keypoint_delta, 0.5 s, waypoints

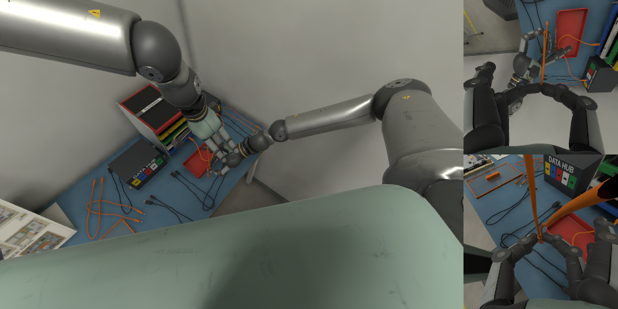R -83 629 282, -79 58 -19, -24 -1 97, 3, tips 0 -13 145, 23 87 141, 0 8 147, -23 86 141. L -60 443 299, 16 98 14, -67 0 74, 0, tips 0 9 130, 23 -78 145, 0 -6 131, -23 -87 141. Base. Camera 756, 0 88 48, 100 0 0

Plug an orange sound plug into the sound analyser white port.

R498494500503506503504506494t500515493i500492504m500478487r500493504 L491502501500499499499500498t500494496i500500500m500510494r500499500 B500500500
